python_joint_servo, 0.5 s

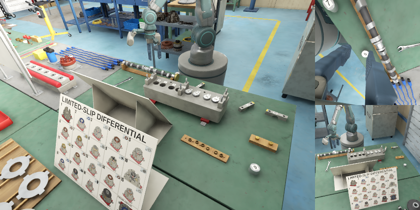R joints 45 2 136 0 39 91, 274 -242 111, 2 -3 -100, 71 -71 4, 43. Torso joints 83. Base. Camera 1149 429 633, -61 -46 -64, -55 83 -7
arm.servo_j([0.777, 0.036, 2.378, -0.008, 0.687, 1.583])
arm.gripper.move(0.043)
torso.move(0.083)
base.move(0.000, 0.000, 0.000)

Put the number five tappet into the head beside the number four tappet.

arm.servo_j([0.884, 0.231, 2.345, 0.000, 0.560, 1.550])
